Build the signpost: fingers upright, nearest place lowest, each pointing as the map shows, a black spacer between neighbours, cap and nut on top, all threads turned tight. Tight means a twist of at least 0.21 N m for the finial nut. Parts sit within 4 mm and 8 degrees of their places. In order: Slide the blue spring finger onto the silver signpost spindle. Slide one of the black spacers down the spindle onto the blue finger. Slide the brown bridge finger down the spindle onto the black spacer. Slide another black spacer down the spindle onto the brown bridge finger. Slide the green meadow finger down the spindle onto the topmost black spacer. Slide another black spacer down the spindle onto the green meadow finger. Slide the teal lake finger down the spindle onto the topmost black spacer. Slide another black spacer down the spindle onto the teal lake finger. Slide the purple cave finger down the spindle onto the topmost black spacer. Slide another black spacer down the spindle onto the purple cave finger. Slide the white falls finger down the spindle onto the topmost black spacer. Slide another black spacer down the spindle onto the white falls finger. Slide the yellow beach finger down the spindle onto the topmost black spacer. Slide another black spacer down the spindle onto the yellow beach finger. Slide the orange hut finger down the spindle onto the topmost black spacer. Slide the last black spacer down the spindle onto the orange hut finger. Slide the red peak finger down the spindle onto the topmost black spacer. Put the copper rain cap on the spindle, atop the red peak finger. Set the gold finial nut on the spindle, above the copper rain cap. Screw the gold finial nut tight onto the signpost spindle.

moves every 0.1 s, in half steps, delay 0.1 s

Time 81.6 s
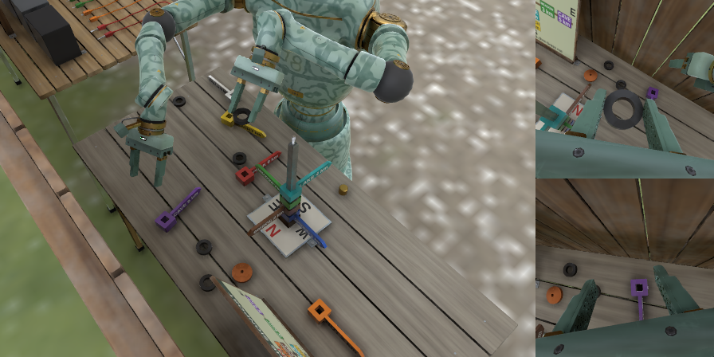C554 R417737417480583448413509548068e422693518 L483695433463568437412497548045e568674440

L602444441497466496500
L598462443497468496500
L576500455498474498500
L550532470500482498500
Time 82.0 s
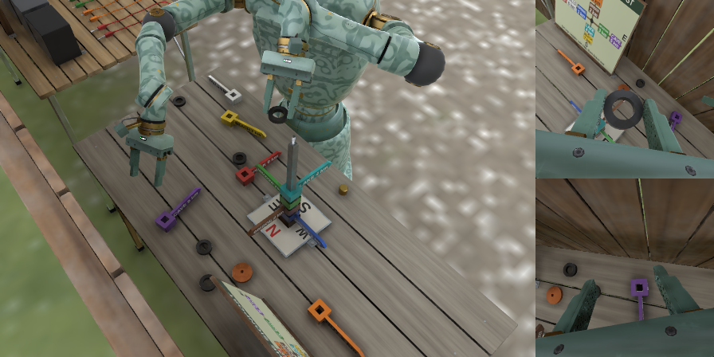C554 R417737417480583448413509548068e422693518 L505683421480567428404499526045e583666443

L526550484
L510552496
L502548502
L500540502
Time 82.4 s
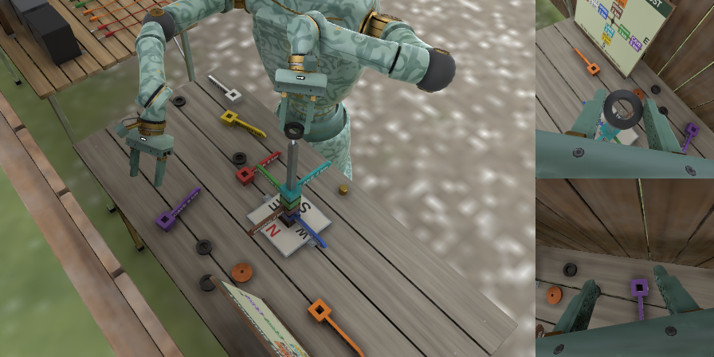C554 R417737417480583448413509548068e422693518 L512692417486567427402499519045e588670442

L500524500
hold
hold
hold
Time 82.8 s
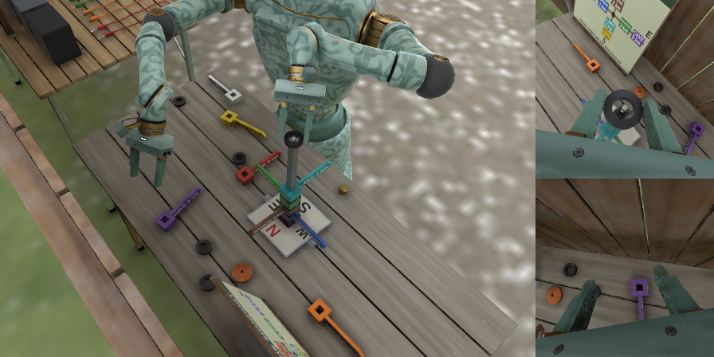C554 R417737417479583448413509548068e422693518 L512698417486567427402499519045e588673440

R505508493504516497500 L500514502
R512520486505534493500 L500534502
R521534480505552491500 L502552502
R523546480501566492500 L502566502
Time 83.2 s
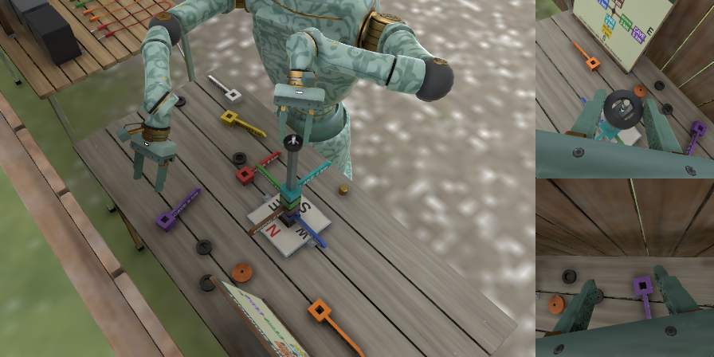C554 R418741415474585454423510563068e426694514 L511703417486567427402499518045e588675440

R522562488492568501500 L500582502
R518576499484558513500 L500598502
R508582511482528523500 L500604500
R503582520484494529500e468524517 L500604502
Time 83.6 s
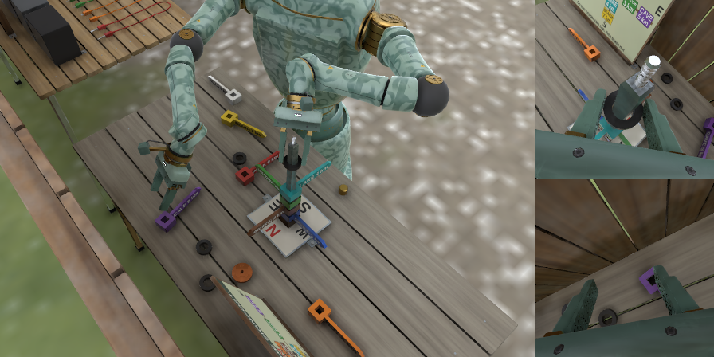C554 R422755413452580464457514589068e441700505 L511723417486567427402500518045e588684437

R494574527495462529500e445510533 L499596504
R491560530505442528500 L500584502
R492542524508446523500 L500560502
R495528517507460515500 L500538502500500500523
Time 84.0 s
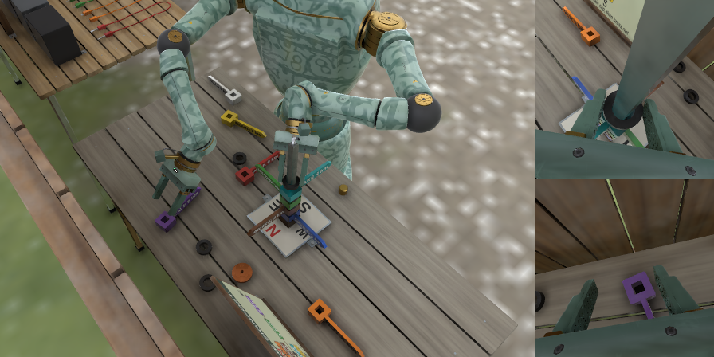C554 R421770419450569447430504571068e431704511 L511743417486567427402500518045e587697436

R497512509503480508500 L502518502
hold
hold
hold
hold
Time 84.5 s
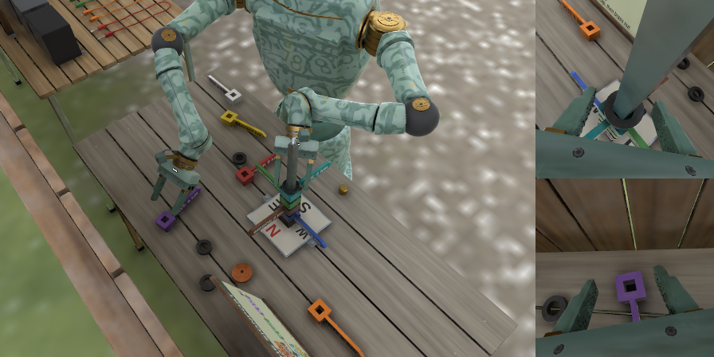C554 R421773420454567442421499561068e426705515 L511747417486567427402500518068e587700435

R492516491 L502486514
R485536482 L507472529
R487556482 L509460543
R490566487 L510450549
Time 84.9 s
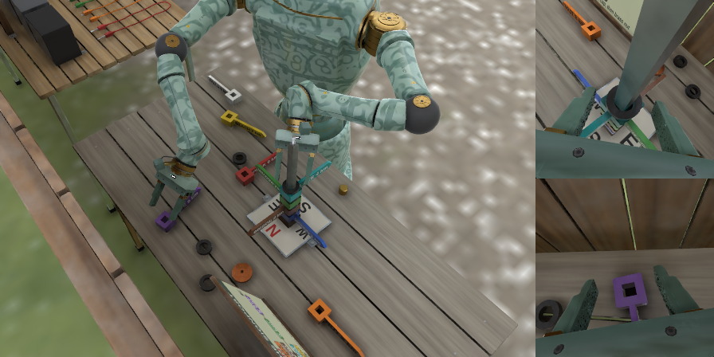C554 R418779418454567442421499562068e428709513 L512743421486567427402500518068e586698435

R495558495 L512444537499498496500
R500540498 L511444520499498494500
R500520500 L509452507503502493500
R502506500500500500460 L506462501505504493500
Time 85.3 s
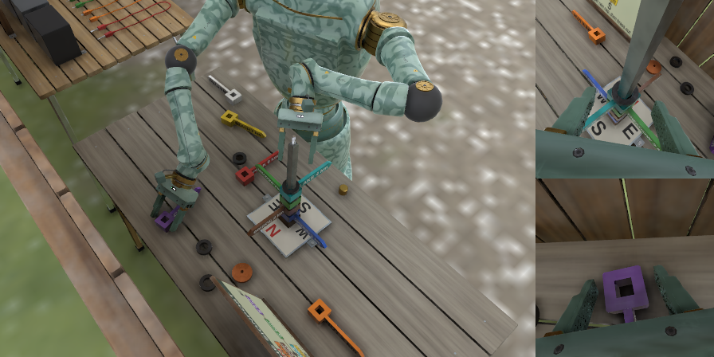C554 R417790417454567442421499562068e433719512 L514731428488567427402502518068e585688436

R502500502500500500460 L504478499503502495500
R500498502500500500460 L502492500502500498500
R498498500500500500490
R500498500500500500490
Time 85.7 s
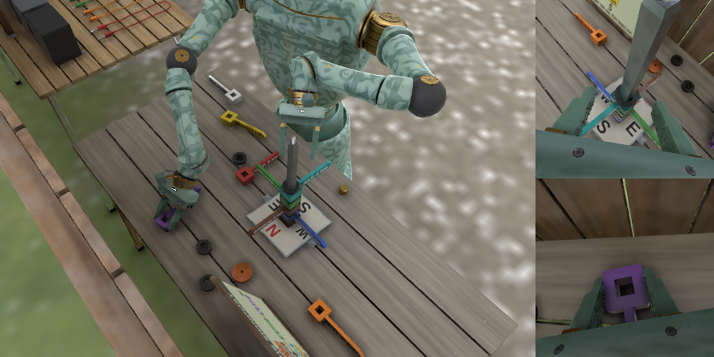C554 R418790417454567442421499562043e434720512 L515727428489569429402504520068e586684437

R502498502500500500490
hold
hold
R500478500 L494496513496494503500
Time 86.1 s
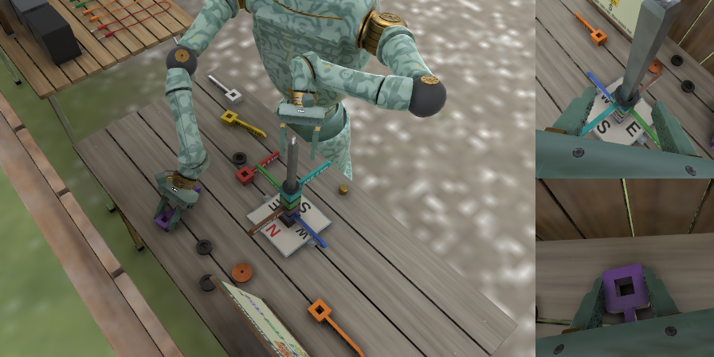C554 R418790417454567442421499562044e434720512 L515727428489569429402504520068e586684437

R500458500 L486488525495488505500
R501440504504494497500 L466476530501486506500
R503432506505488495500 L450466530511486504500
R506438511507476493500e455444524 L436454529520496497500
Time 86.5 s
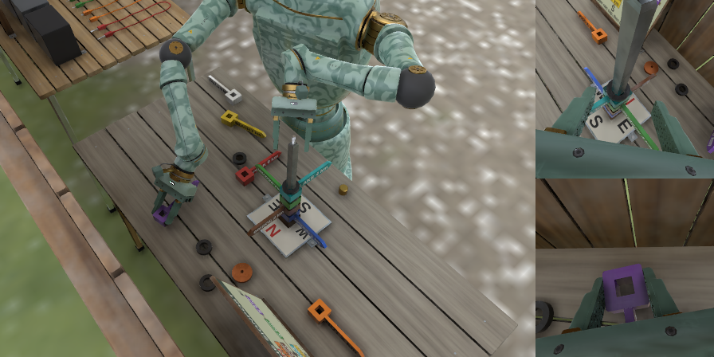C554 R418781417456569442419499559044e430714513 L510724432492569428401501512068e578678438

R509448519509466490500e449452535 L429450526523510492500
R507458517503466493500e454468538 L443460522519516493500
R504470512497476496500 L464474516513516494500
R503484508498488498500 L483486507
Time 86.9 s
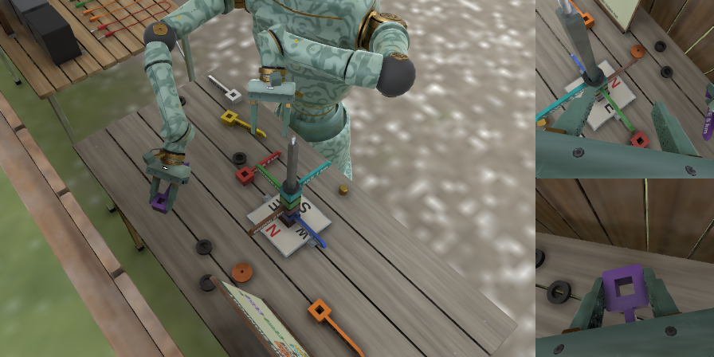C554 R419771420473572436408502540044e420704519 L497715437492579439402504518068e567672441

hold
hold
hold
hold
B500501499
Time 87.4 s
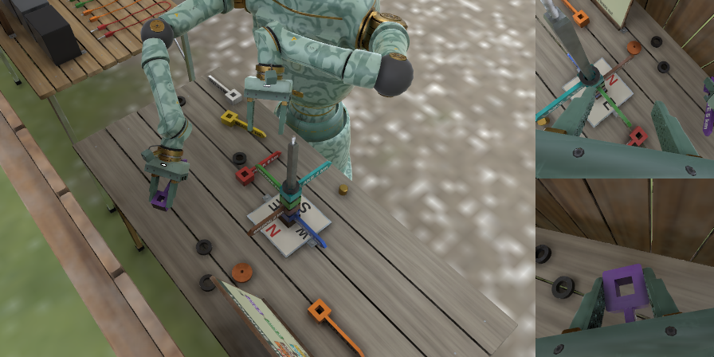C554 R419769420476572435407502537044e418703522 L495714438491580441402505520068e565672441

B501506492
B503517480
R502498500500498500500 B506529465
B508539452
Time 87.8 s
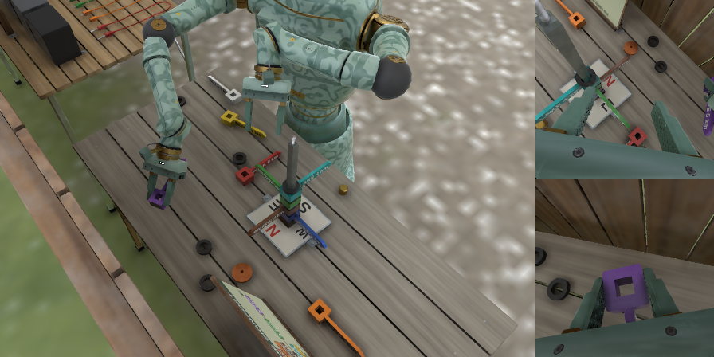C554 R417769422473572436409503541044e419703523 L493714437489580441403505525068e564672438

B511547442
B513554434
B514558429
B513557429
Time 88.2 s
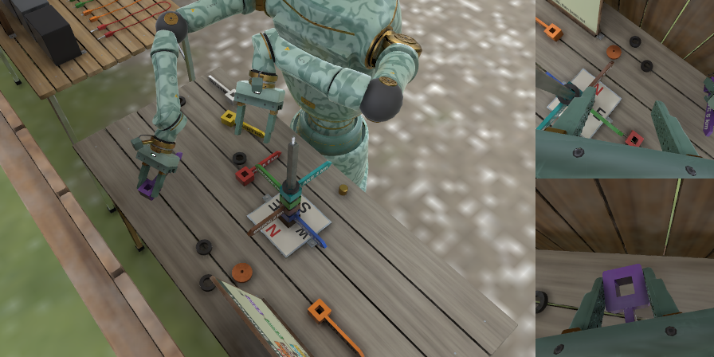C554 R408769432462572442418502557044e428703530 L485714432478580444409505542068e556672422

B513556430
B512553434
R500498500 B510546443
B508537454
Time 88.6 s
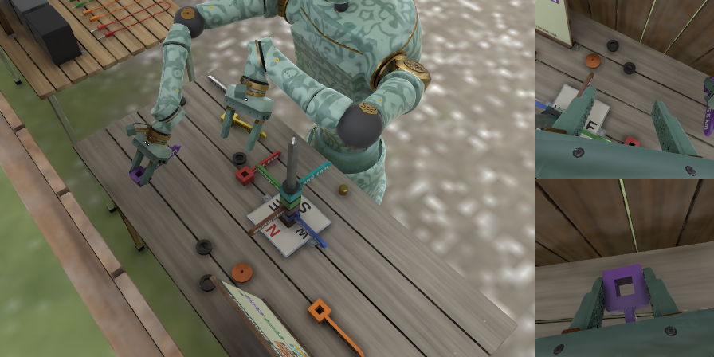C554 R400769444451572451431502572044e440703536 L476714428467580450420504560068e543672404

L501498504 B506526468
B503515482
B500506492
B497508491
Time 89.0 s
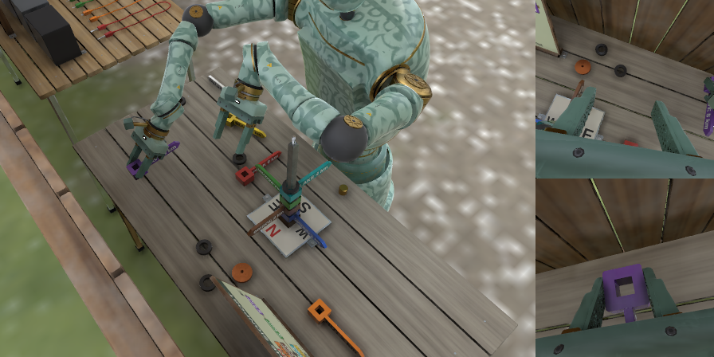C554 R397769450447572455437502578044e446703539 L471714427463580453425504566068e534672396

B494517480
B491527467
B489535456
B487541448
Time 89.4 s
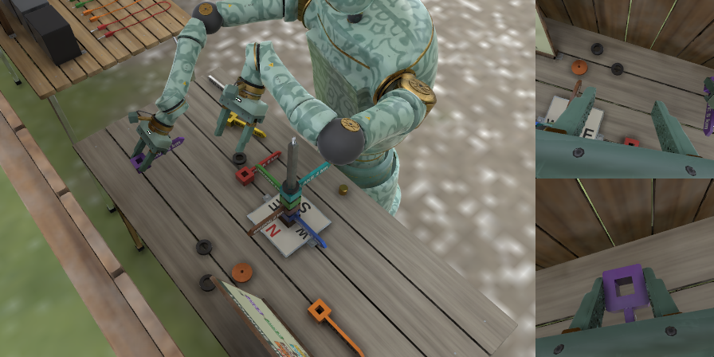C554 R399769457444572459443502582044e453703541 L472714429460580456430505572068e532672393

B486547441
B485550438
B484552435
B485552436
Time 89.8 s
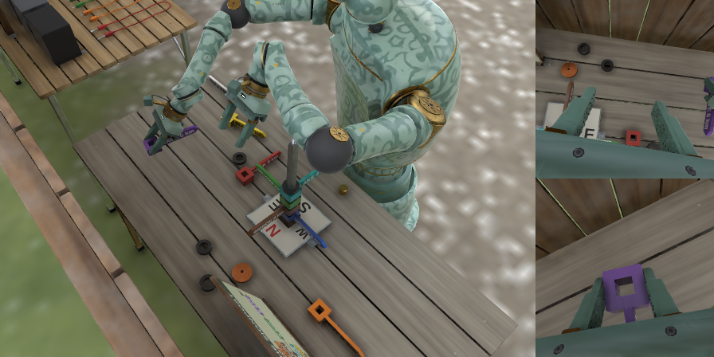C554 R406769475437572470459502591044e473703547 L473714434452580464445505583068e526672388

B486549439
B486544444
B487539451
B490532460
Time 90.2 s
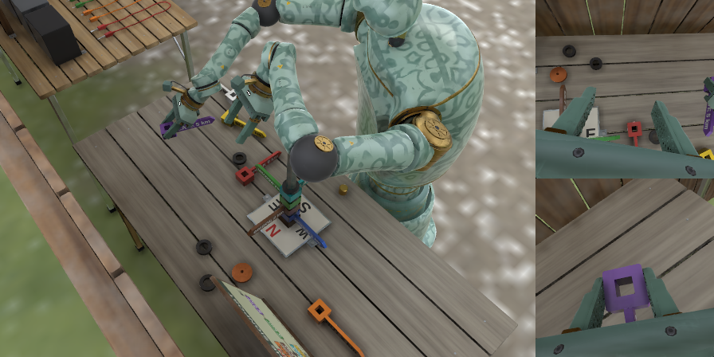C554 R416769490433572482476502597044e496703550 L474714438447580473461504592068e518672383

B493523471
B495514483
hold
hold
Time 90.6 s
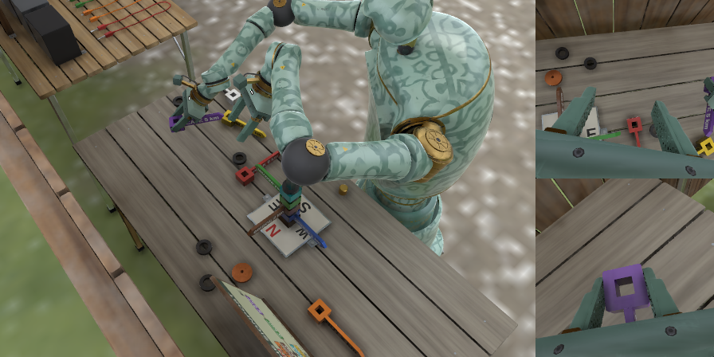C554 R421769496432572487484502599044e508703549 L475714440445580477468504595068e514672381

hold
hold
hold
hold
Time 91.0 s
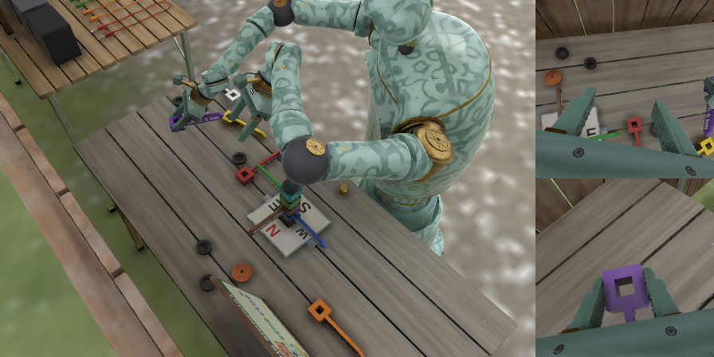C554 R421769496432572487484502599044e508703549 L475714440445580477468504594068e514672381

hold
R512482484500488502500 L496494476496508501500
R524464464501474504500 L492490449492516499500
R539444441501458506500 L485484421488526502500
R549430427501446506500 L480480404484536503500
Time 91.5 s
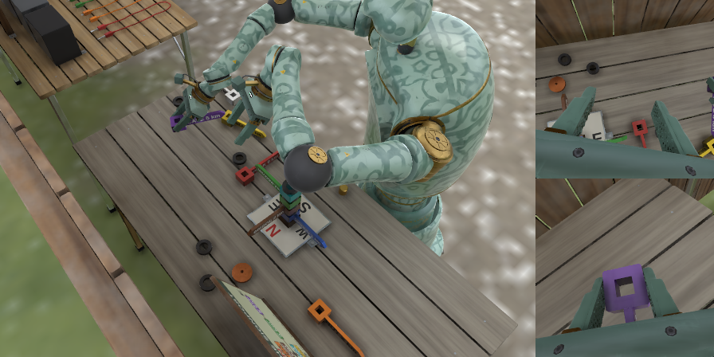C554 R424766493432571481475502597044e508701551 L474713435443580478473507596068e516674376

R558422422501444506500 L481476400485540505500
R564420421499446504500 L482474406486542510500
R569420424498448502500e507452505 L488472413488542514500
R573418427498450500500 L495474418492542513500
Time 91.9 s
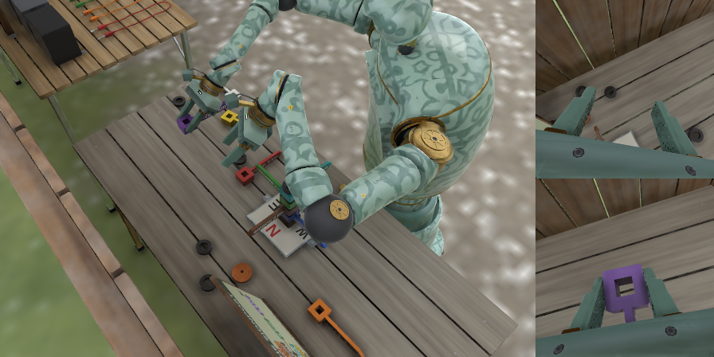C554 R435750476442568456439500579044e510692555 L470708414435575487501518598068e526687355

R578418430498452498500 L507482418496540511500
R580418434498452498500 L521492416499534508500
R581418436498452500500 L538506409502524502500
R583418436500454500500 L551518404503514495500
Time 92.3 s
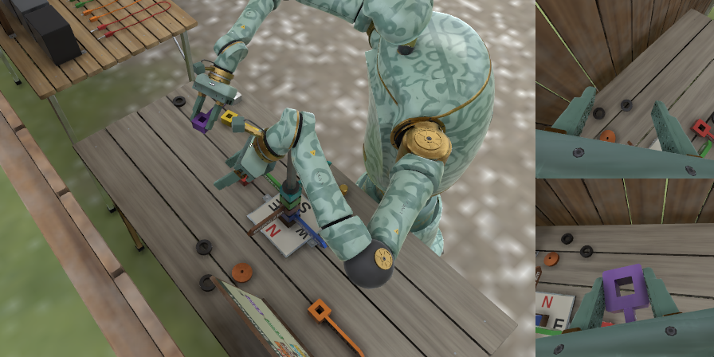C554 R451733461461568437415500553044e511684555 L472705395428569505527522594068e546697338

R585418435500452498500 L559526405504506489500
R587418437500450498500 L560532411504502487500
R585420439500452500500 L547528431504500489500
R585418439500452500500 L535518452503498491500
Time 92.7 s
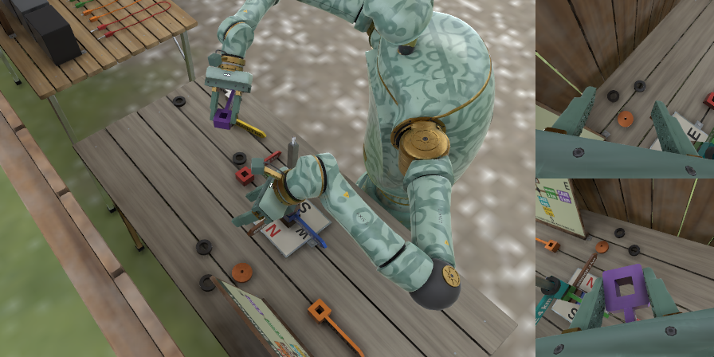C554 R469715447486568428402501520044e511680550 L484710375433573511535518592068e574697329

R588420441498450498500 L518508475
R588422441498448498500
R588426441498450500500
R590432441500450500500
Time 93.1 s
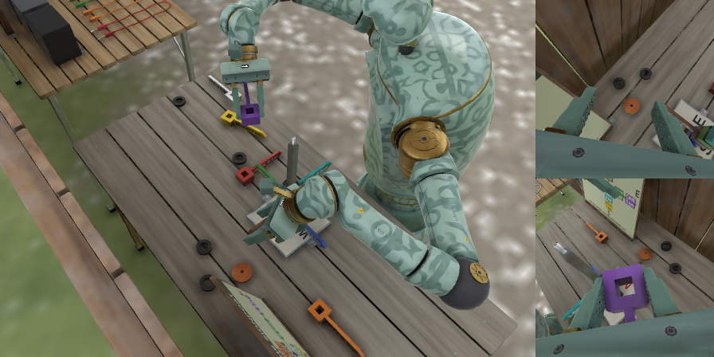C554 R487697434513567427402501483044e510675538 L488713369435575512535515593068e583695329

R592442442500448500500
R585458448498450500500 L502500500
R566492459498462500500
R542524475498476500500
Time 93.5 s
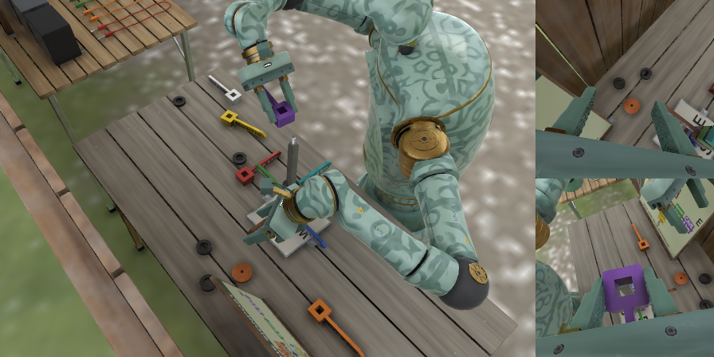C554 R507685422540567437415500447044e511670519 L488713368435575512535515593068e583695329

R521544491498488500500
R506550497 L500498502
R500548500
R500542502
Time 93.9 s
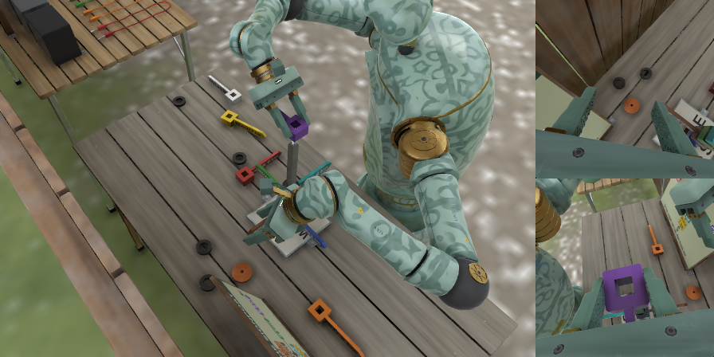C554 R512693418547566441422499437044e510675516 L488713369436576512535515593068e583695329

R500522502
hold
hold
R500512500
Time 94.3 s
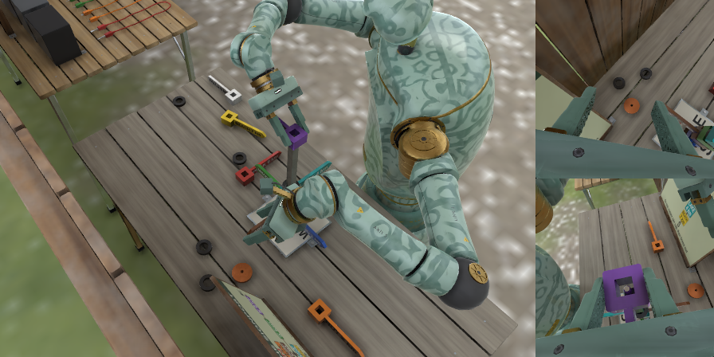C554 R512699418546566441422499437044e509678517 L488713369435575512535515593068e583695329

R498524500
R498532500
R500538500e495516505
R502562500e493526507
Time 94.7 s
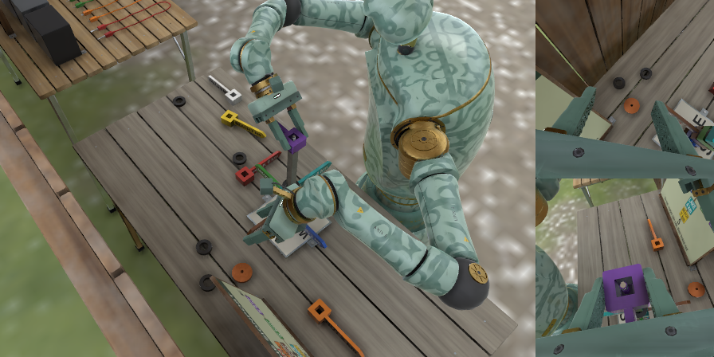C554 R512703418546567441422499438044e508681517 L488713369435575512535515593068e583695329

R502586502
R502602502
R500608502
R500606500
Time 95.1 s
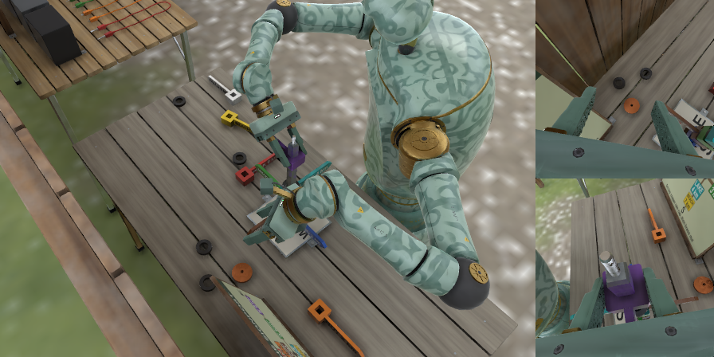C554 R512721418546566441422499437044e506690519 L488713369435575512535515593068e583695329

R502596500
R502572502
R500544502500500502524
R500520500
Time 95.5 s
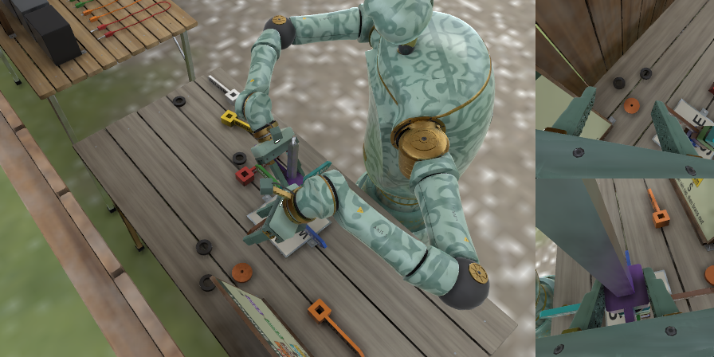C554 R512742418547566442422500437044e505702519 L488713369436576512535515593068e583695329

hold
hold
R500498502
hold
hold
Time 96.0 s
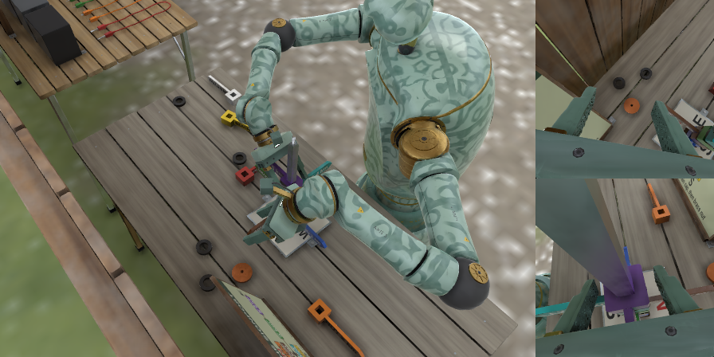C554 R512745418546567442422499437068e505703519 L488713369435575512535515593068e583695329

hold
R488482514 L491512508500492498500
R475462533 L480526515499482494500
R462450553500504498500 L468544526501472492500
R454446566497508494500 L459556533500464490500
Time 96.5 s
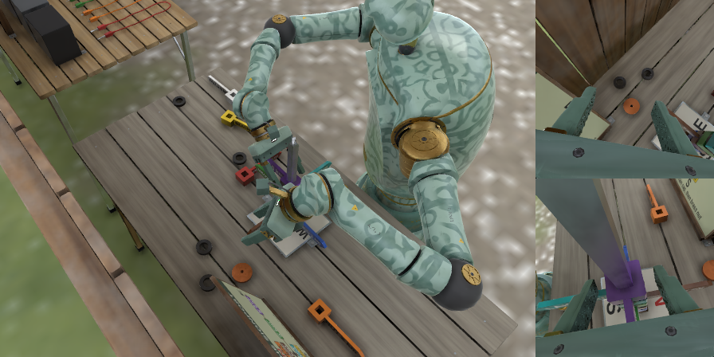C554 R510741421546567442422499437068e505701522 L486716370436577508529515595068e578696329

R447454582494518489500 L454564538500460490500
R441468597491528483500 L452566540503456491500
R440484603489536480500 L451566545503454495500
R444498602487540480500 L451564547503452495500e399528549
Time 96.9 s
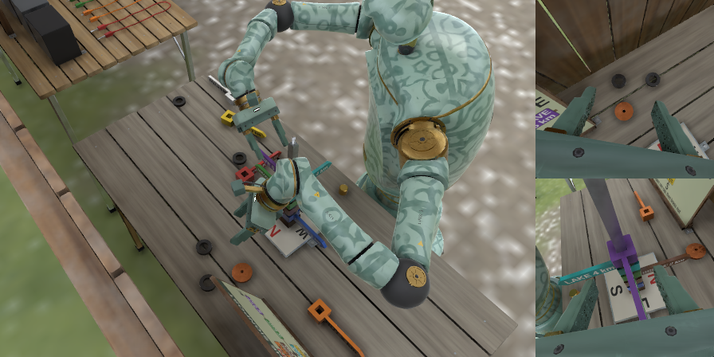C554 R498732439542561433414503449068e506700541 L476730377442581491501512599068e557704333

R446510602483544481500e543538615 L453566544504450497500
R450520600481546483500 L453568544502450502500
R453532597479548485500 L455570544501448506500
R455542597480550489500 L456570542500446510500
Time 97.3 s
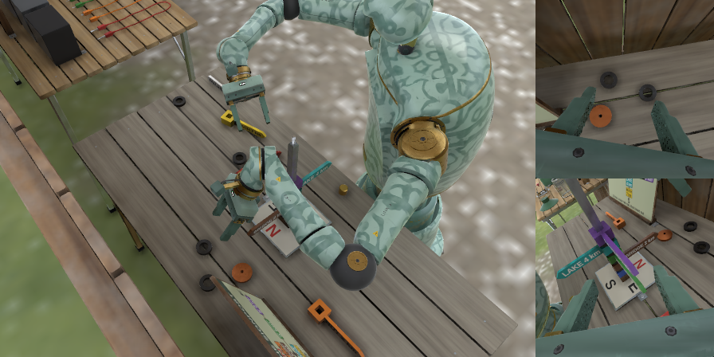C554 R486734461524547415403512479068e515708566 L464745387450583474465509593068e535710346

R461554594483552497500 L459570537496444515500
R468562588486554502500 L464570530493444519500
R473570583489556506500 L470568525489448522500
R478572579493558507500 L477560520485452523500
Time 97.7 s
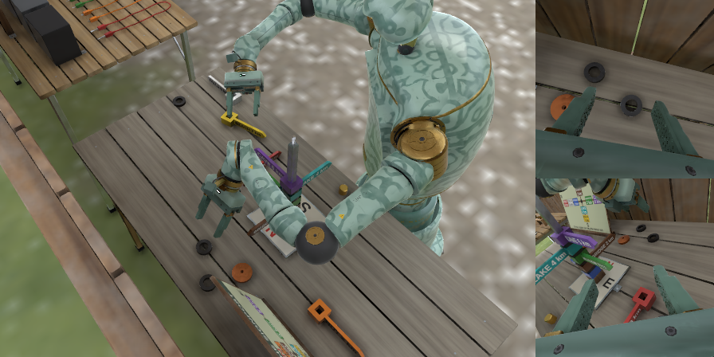C554 R477746482489534407403515517068e533719585 L455760395458577452429505571068e520718363

R483568570499556508500 L484546515487462518500
R487556557505550507500 L491528508492476511500
R493540542505540505500 L498514500497490505500
R493528534505534505500e487450506
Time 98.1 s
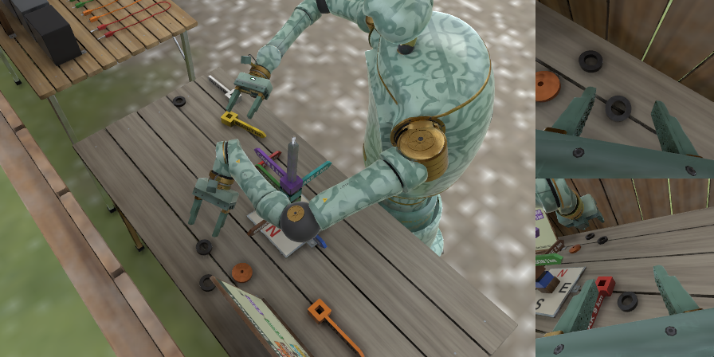C554 R473760498451532419417510554068e546720593 L451770399464567435412500548068e514724378

R490528538507538503500e482456499 L502500500
R488534551510548498500
R489534559512558496500
R488532565513566492500
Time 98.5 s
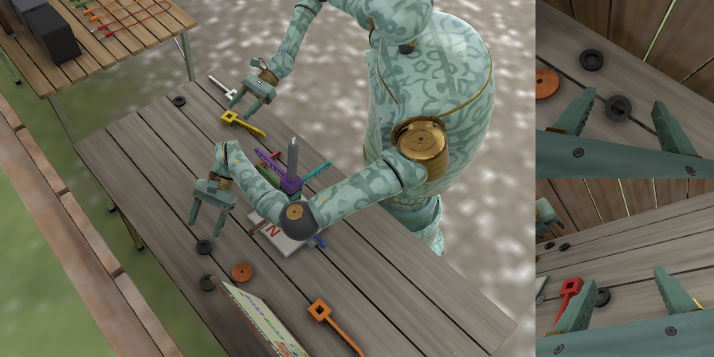C554 R471767507429534439437506577068e543711594 L451771399464566434412499547068e514724379

R489524567512570488500
R491518568510572484500
R493512566507572483500e467522471
R493508566505574481500e462522468
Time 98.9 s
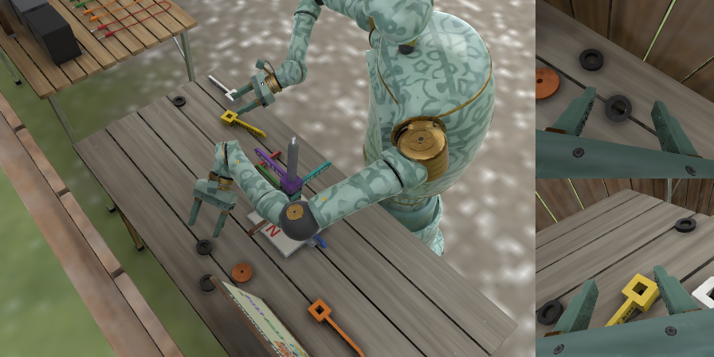C554 R469773522412544484483502599068e539714590 L451771399464566434412500547068e514724379

R494502564501574480500e464522465
R496498563497576480500e466520463
R498494559493576481500e468516465
R499494553491572483500e470510468
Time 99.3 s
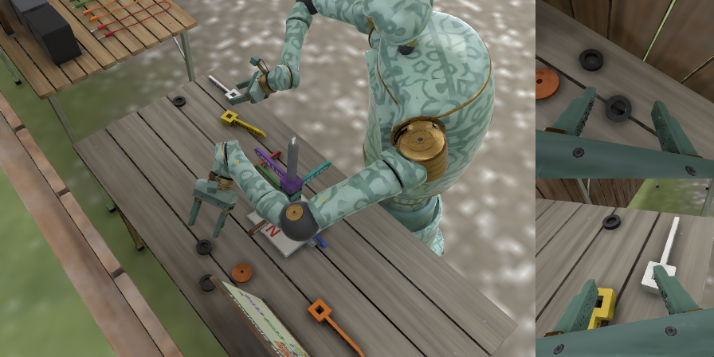C554 R468774536424557531538499593068e531718583 L451771399464566434412499547068e514724379

R499494541490556487500e475500474 L500500500
R498494527492538491500e483496483
R500496512495520497500
R501498504498508500500
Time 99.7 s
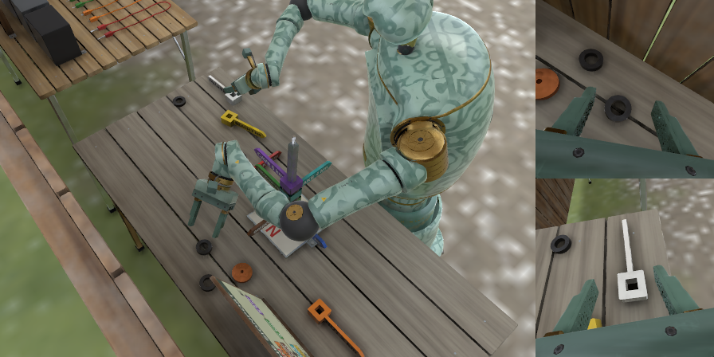C554 R468773546449566555572498570068e527719578 L450771399465567434412500547068e514724379

hold
hold
L494518487
L488540478
